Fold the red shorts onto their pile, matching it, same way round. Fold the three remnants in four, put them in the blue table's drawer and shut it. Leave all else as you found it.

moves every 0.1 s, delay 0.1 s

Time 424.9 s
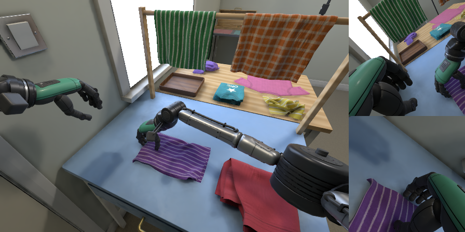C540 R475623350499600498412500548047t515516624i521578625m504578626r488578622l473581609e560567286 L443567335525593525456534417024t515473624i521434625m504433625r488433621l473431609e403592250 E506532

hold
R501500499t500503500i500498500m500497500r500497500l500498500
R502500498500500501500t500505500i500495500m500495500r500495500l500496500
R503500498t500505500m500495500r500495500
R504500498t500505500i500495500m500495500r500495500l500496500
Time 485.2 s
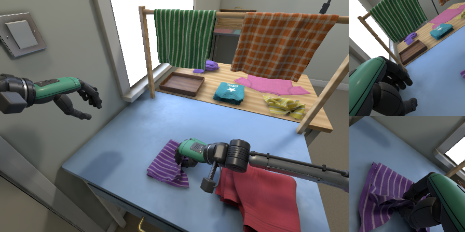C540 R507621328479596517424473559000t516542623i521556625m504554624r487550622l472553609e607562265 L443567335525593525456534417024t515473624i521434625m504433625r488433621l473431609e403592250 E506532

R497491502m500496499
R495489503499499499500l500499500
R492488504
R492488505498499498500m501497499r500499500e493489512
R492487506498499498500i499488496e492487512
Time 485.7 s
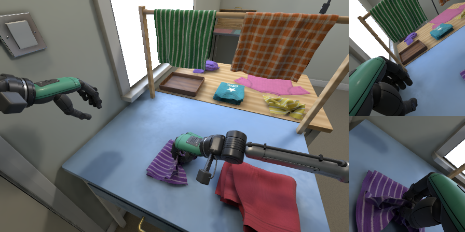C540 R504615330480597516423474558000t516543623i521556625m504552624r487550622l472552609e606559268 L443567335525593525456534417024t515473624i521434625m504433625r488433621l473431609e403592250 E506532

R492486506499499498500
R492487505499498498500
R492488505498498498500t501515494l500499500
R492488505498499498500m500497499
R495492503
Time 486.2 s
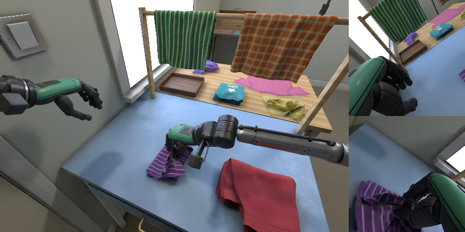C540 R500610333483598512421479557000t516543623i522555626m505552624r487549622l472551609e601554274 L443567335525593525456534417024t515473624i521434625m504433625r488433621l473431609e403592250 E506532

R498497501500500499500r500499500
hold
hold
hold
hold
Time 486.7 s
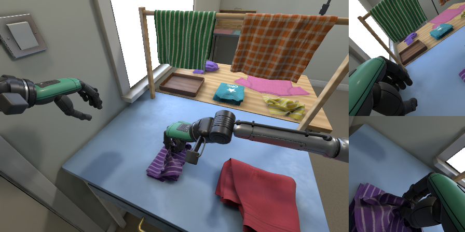C540 R499608333484598511420481557000t516543623i522555626m504552624r487549622l472551609e600553276 L443567335525593525456534417024t515473624i521434625m504433625r488433621l473431609e403592250 E506532

hold
hold
hold
hold
R495495503500499500500
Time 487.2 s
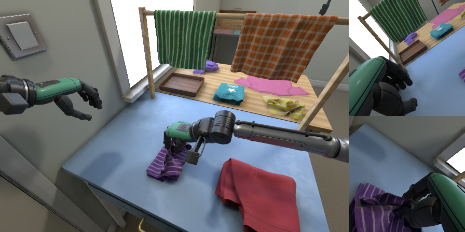C540 R499608333484598511420481557000t516543623i522555626m504552624r487548622l472551609e600553276 L443567335525593525456534417024t515473624i521434625m504433625r488433621l473431609e403592250 E506532

R490490506
R487488507500499500500
R487489507500499500500
R488489507
R488488507501499500500
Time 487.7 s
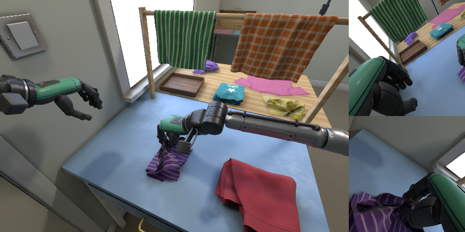C540 R493603337484598511419481556000t516543623i522555626m504552624r487548622l472551609e596551279 L444567335525593525456534417024t515473624i521434625m504433625r488433621l473431609e403592250 E506532

R487488507501498500500
R488490508500498500500
R488494507
R487497507500499500500
R487499507
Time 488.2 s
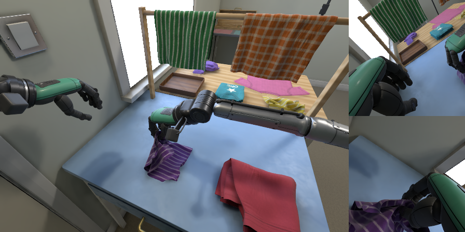C540 R486598341484598511418481553000t516543623i522555626m504552624r487548622l472551609e589550283 L443567335525593525456534417024t515473624i521434625m504433625r488433621l473431609e403592250 E506532

R487499507500499500500
R486500507500498501500e486497507
R487500507e486497507
R487499507501499500500
R488499507
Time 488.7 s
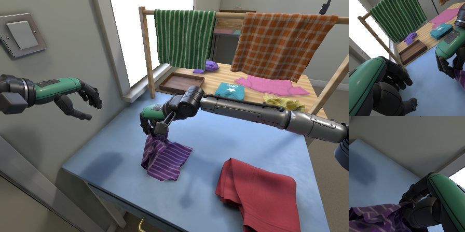C540 R479598345483598510416480551000t516543623i522555626m504552624r487548622l472551609e582549287 L443567335525593525456534417024t515473624i521434625m504433625r488433621l473431609e403592250 E506532

R493500504500499500500
R498500501
hold
hold
hold
hold
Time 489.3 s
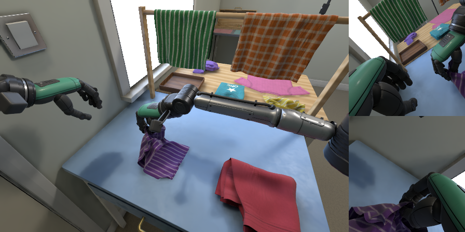C540 R476598346483598510416480550000t516543623i522555626m504552624r487548622l472551609e578549288 L443567335525593525456534417024t515473624i521434625m504433625r488433621l473431609e403592250 E506532

hold
hold
hold
R505500497
R511501494
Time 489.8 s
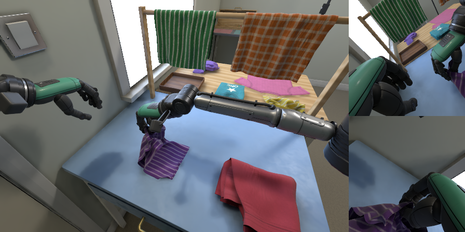C540 R476598346483598510416480550000t516543623i522555626m504552624r487548622l472551609e578549288 L443567335525593525456534417024t515473624i521434625m504433625r488433621l473431609e403592250 E506532

R513501493500499501500
R513501493
R513501493501499501500
R513501492501499501500
R513503492500499501500
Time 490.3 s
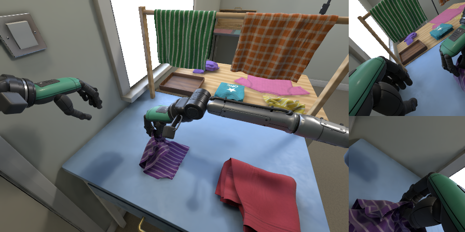C540 R483599342481598511415478549000t516543623i522555626m504552624r487548622l472551609e585550285 L443567335525593525456534417024t515473624i521434625m504433625r488433621l473431609e403592250 E506532

R514506493500499502500
R514508493501499502500
R514507493501499502500
R514507492501499502500
R513508493501499502500
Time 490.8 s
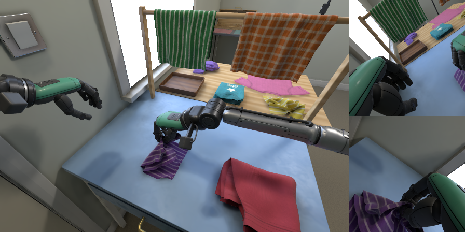C540 R491602338478597512415475547000t516543623i522555626m504552624r487548622l472551609e594552280 L443567335525593525456534417024t515473624i521434625m504433625r488433621l473431609e403592250 E506532

R512509494
R510510494501499502500
R509511495e509502492
R509511496501499502500e508502493
R510511495501499502500e508503492
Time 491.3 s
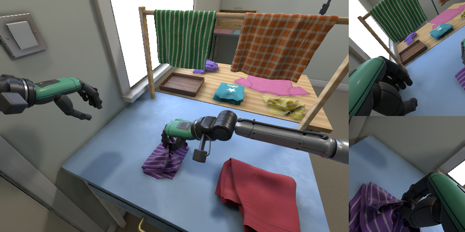C540 R497608335475596514416471545000t516543623i522555626m504552624r487548622l472551609e600555275 L443567335525593525456534417024t515473624i521434625m504433625r488433621l473431609e403592250 E506532

R510512495501500502500
R507510496501500502500
R505512497
R505512497501499501500
R505511498501499502500
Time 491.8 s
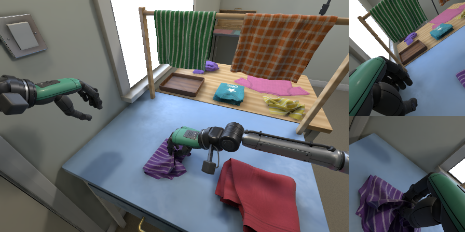C540 R501614333472595515416468544000t516543623i522555626m504552624r487548622l472551609e603557272 L443567335525593525456534417024t515473624i521434625m504433625r488433621l473431609e403592250 E506532

R503507498
hold
R500499500
hold
hold
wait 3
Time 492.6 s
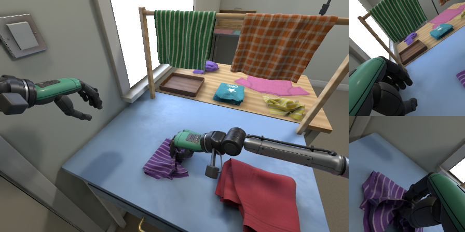C540 R502617333470594516416466543000t516543623i522555626m504552624r487548622l472551609e604559270 L443567335525593525456534417024t515473624i521434625m504433625r488433621l473431609e403592250 E506532

R499499500
hold
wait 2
R495494502
R489489505499501499500
R487486506499501498500
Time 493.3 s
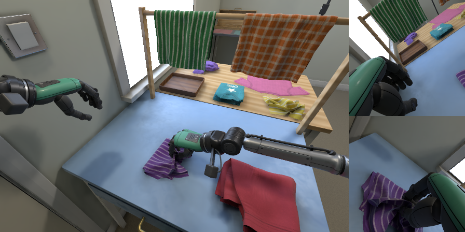C540 R501616333470594516416466543000t516543623i522555626m504552624r487548622l472551609e603559271 L443567335525593525456534417024t515473624i521434625m504433625r488433621l473431609e403592250 E506532

R487486506499501497500
R488486507499501498500
R488486507499501498500
R487489506
R485491507
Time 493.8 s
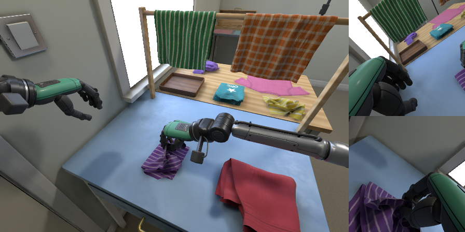C540 R494608337474596514416471545000t516543623i522555626m504552624r487548622l472551609e598556276 L443567335525593525456534417024t515473624i521434625m504433625r488433621l473431609e403592250 E506532

R484493507
R485493507
R485493508
R485493508e486495509
R484497507e486497509
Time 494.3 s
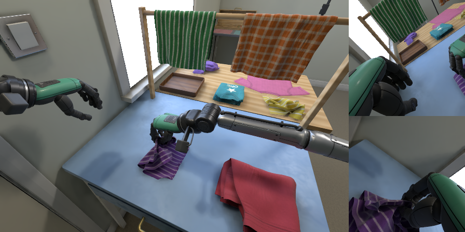C540 R486604341475596514416471546000t516543623i522555626m504552624r487548622l472551609e590555281 L443567335525593525456534417024t515473624i521434625m504433625r488433621l473431609e403592250 E506532

R484501507e485501508
R484504508e484503507
R484503508e483502506
R484503507e483502505
R486503506
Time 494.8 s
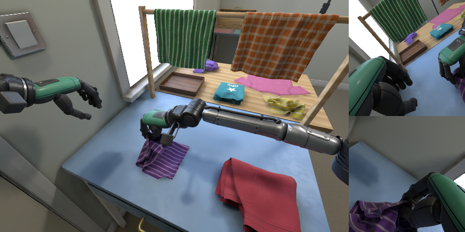C540 R477604345475596514416471546000t516543623i522555626m504552624r487548622l472551609e581555285 L443566335525593525456534417024t515473624i521434625m504433625r488433621l473431609e403592250 E506532

R496501501
R506498496
R512496494
R512496493
R511497493
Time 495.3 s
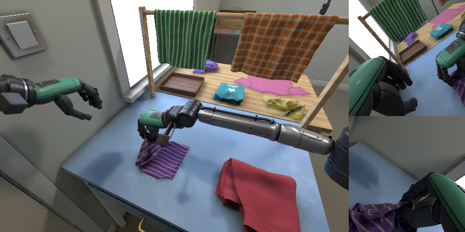C540 R476605345475596514416471546000t516543623i522555626m504552624r487548622l472551609e581555286 L443567335525593525456534417024t515473624i521434625m504433625r488433621l473431609e403592250 E506532

R511497493
R512500493
R512503494
R512505494
R512504493
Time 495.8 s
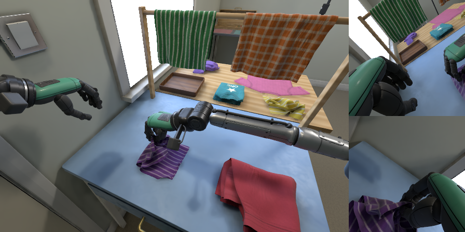C540 R482604342474596514416471546000t516543623i522555626m504552624r487548622l472551609e588555283 L443567335525593525456534417024t515473624i521434625m504433625r488433621l473431609e403592250 E506532

R512504493
R512504494
R511507495
R510509494500499501500e510500494
R510509494
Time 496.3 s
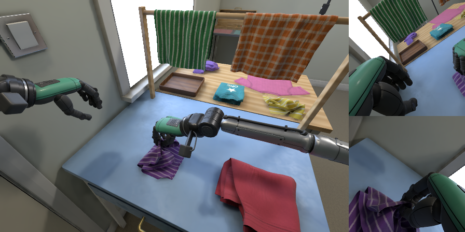C540 R489607338474596514416471546000t516543623i522555626m504552624r487548622l472551609e594556279 L443567335525593525456534417024t515473624i521434625m504433625r488433621l473431609e403592250 E506532

R510509495501499501500
R509509495501499502500
R510510496
R509510496500499501500
R507511496500499501500
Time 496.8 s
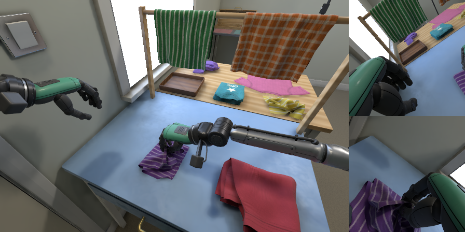C540 R494612336472595515416468544000t516543623i522555626m504552624r487548622l472551609e598558275 L443567335525593525456534417024t515473624i521434625m504433625r488433621l473431609e403592250 E506532

R506512497501499501500
R506511497
R504507498500500501500
hold
hold
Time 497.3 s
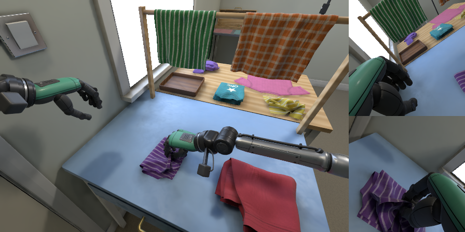C540 R497618334470594515416466543000t516543623i522555626m504552624r487548622l472551609e600560273 L443567335525593525456534417024t515473624i521434625m504433625r488433621l473431609e403592250 E506532

hold
R498495501497500502500
R496490502494501505500
R496489503492501506500
R496490502492501506500
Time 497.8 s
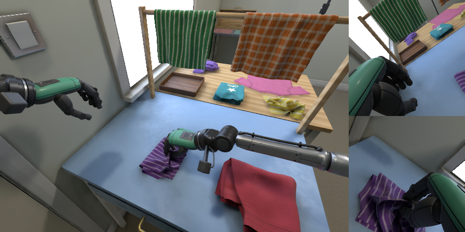C540 R496616334466593511418465545000t516543623i522555626m504552624r487548622l472551609e600560273 L443567335525593525456534417024t515473624i521434625m504433625r488433621l473431609e403592250 E506532

R496489503492501506500
R496489502492501506500
R496489502492502506500
R496490502493501506500
R497494501495501504500
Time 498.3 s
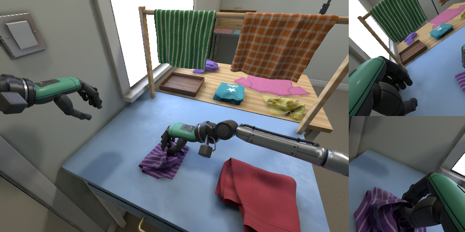C540 R494610335456590498423463552000t516543623i522555626m504552624r487548622l472551609e599562273 L443567335525593525456534417024t515473624i521434625m504433625r488433621l473431609e403592250 E506532

hold
hold
hold
hold
hold
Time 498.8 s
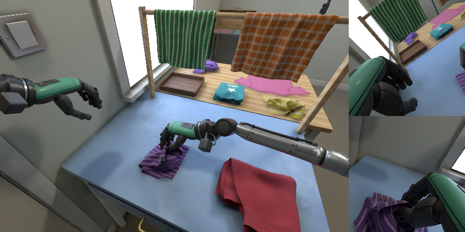C540 R493609335453588495425463555000t516543623i522555626m504552624r487548622l472551609e598563273 L443567335525593525456534417024t515473624i521434625m504433625r488433621l473431609e403592250 E506532

hold
hold
hold
hold
R501501500501499499500t501513495i499490496m500498499r500501500l500501500
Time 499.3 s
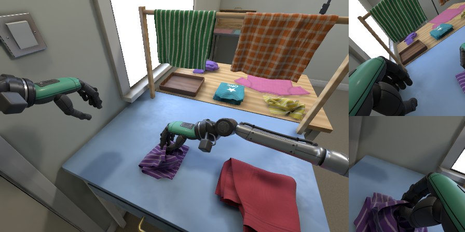C540 R493609335453588495425463555000t516543623i522555626m504552624r487548622l472551609e598563273 L443567335525593525456534417024t515473624i521434625m504433625r488433621l473431609e403592250 E506532

R502502500501499497500t500502498i499499498m500506500r500509501l498508501
R502502499501499496500t499487501i499510500m500514501r500516501l499518501
R503503497502499495500t499481502i499515500r500522501l500520500e501489504
R504505496502499494500t499480502i500515501m500514501r500514500
R505506497501499493500t500489501i500508500r500508499
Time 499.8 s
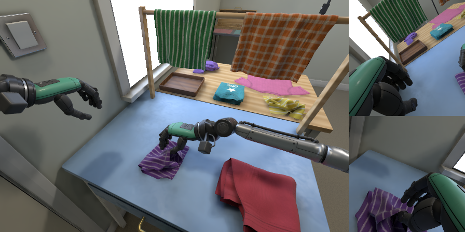C540 R494610335459591496421467552020t515530624i521566625m504564625r487567623l472569610e598560274 L443567335525593525456534417024t515473624i521434625m504433625r488433621l473431609e403592250 E506532

R506508496501499493500i500502500
R507508496502499493500m500501500
R509508495502499493500
R509508494502499493500
R510508494502499493500
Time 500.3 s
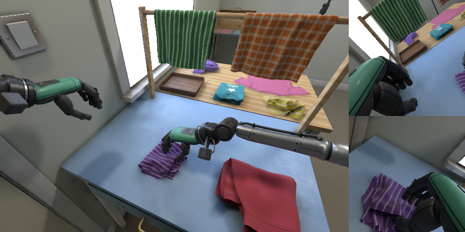C540 R499615333471596498417476550033t515523625i521570626m504570625r487571622l472572610e599556275 L443567335525593525456534417024t515473624i521434625m504433625r488433621l473431609e403592250 E506532

R511507494502499493500
R512506493503500493500
R513504492503500494500
R514503491502500495500
R515501491502500495500
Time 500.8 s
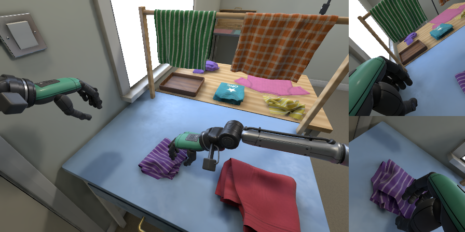C540 R506618329483599503414484548033t515523625i521570626m504570625r487571622l472572610e603553273 L443567335525593525456534417024t515473624i521434625m504433625r488433621l473431609e403592250 E506532

R516498492503500496500
R516495492503499498500
R515490492502500500500
R512484493501500502500e514490488
R510477494501500503500e513488488
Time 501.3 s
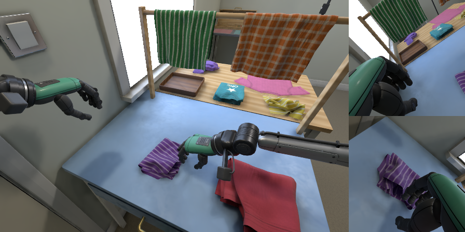C540 R514615325487599508413485548033t515523625i521570626m504570625r487571622l472572610e609551268 L443567335525593525456534417024t515473624i521434625m504433625r488433621l473431609e403592250 E506532

R507475496502500504500e512489488
R504483498e506495493
hold
hold
hold
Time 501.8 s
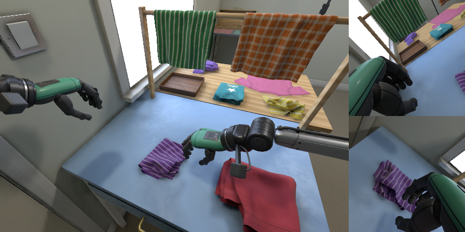C540 R517607324483598510414480547033t515523625i521570626m504570625r487571622l472572610e614547263 L443567335525593525456534417024t515473624i521434625m504433625r488433621l473431609e403592250 E506532

R494498502499507499500t500498500i500502500m500502500r500502500l500503500 L500494502502499499500
R489496505499514499500t500493500i500508500m500508500r500508500l500508500 L501489503504499498500
R487494507499517499500t500487500i500513500m500513500r500513500l500513500 L501488503504499498500
R488494507498518499500t500483500i500517500m500517500r500515500l500516499 L501489504504498498500
R488495506498518499500t500482500i500518500m500518500r500517500l500516497 L501488504504498498500e505502505
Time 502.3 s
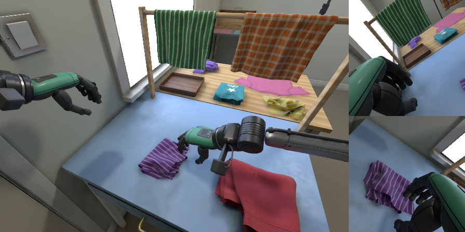C540 R512606326487599510425483564050t515514625i521580626m504580626r487580622l472583610e612548266 L444563337527591530458539418024t515473624i521434625m504433625r488433621l473431609e404592251 E506532

R487495506499518498500t500481500i500517500m500518500r500516500l500515495 L501488504504499498500
R487495506499518498500t500484499i500515499m500516500r501514500l500510495 L501489504504499498500
R487495506499518499500r500510500l500508496 L501489504504498498500
R487494507499518499500r500507500e480502517 L501488503504498497500
R488494506498518499500i500501500 L501488503504499497500
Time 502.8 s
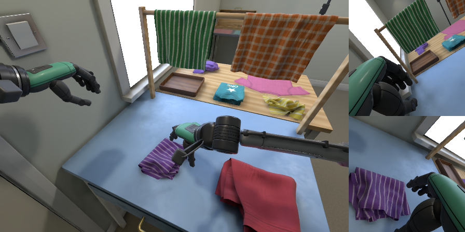C540 R506603329493599511450487586096t515491624i521603625m504604626r487602622l472600605e603552273 L445556339529588538463547420024t515473624i521434625m504433625r488433621l473431609e406592254 E506532

R488495506498517499500 L500488504504499498500
R487496506499517498500t500499500 L500489504503499498500
R488499506499517499500 L501493502502499499500
R488502505498517500500
R489504505498517500500
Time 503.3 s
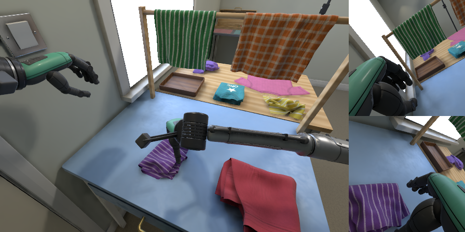C540 R499602333498600509481491598096t515489623i521604625m504604626r487605622l472603603e590554282 L445551341531585543466552422024t515473624i521434625m504433625r488433621l473431609e406592256 E506532

R489504505499518500500e472503511
R488504506499518500500
R488504506499517500500
R489505505498517500500
R489504505498517500500
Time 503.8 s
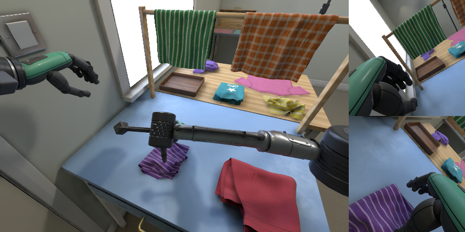C540 R493604336500600506514494599096t515489623i521604625m504604626r487605622l472603603e575557287 L445551341531585543466552422024t515473624i521434625m504433625r488433621l473431609e406592256 E506532

R489504506499517500500
R489505506499517500500
R489505505498517500500
R489505505498517500500e471499501
R492511503499512500500e479497501
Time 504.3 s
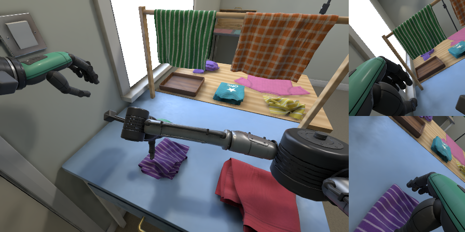C540 R487607339501600502545498589096t515489623i521604625m504604626r487605622l472603603e558559289 L445551341531585543466552422024t515473624i521434625m504433625r488433621l473431609e406592256 E506532

R497518502500507500500e488502499
R499521501500505501500e492507497
R499520500500505501500e493508496
R499516500
R500510500
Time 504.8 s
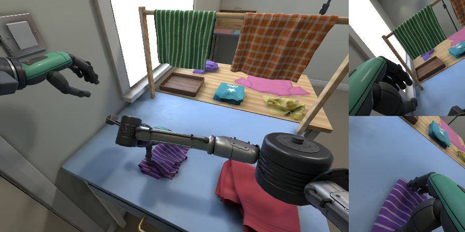C540 R485616339501600501556499583096t515489623i521604625m504604626r487605622l472603603e550561288 L445551341531585543466552422024t515473624i521434625m504433625r488433621l473431609e406592256 E506532

R500507500
R500507500
R500507500
R501507500
hold
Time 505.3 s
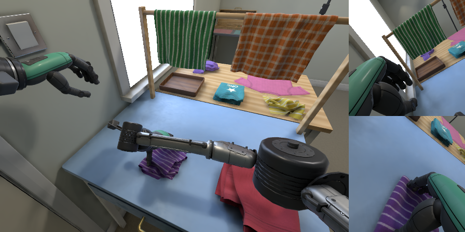C540 R485621340501600501557499582096t515489623i521604625m504604626r487605622l472603603e550563287 L445551341531585543466552422024t515473624i521434625m504433625r488433621l473431609e406592256 E506532

R500501500
hold
hold
hold
R500501499
hold
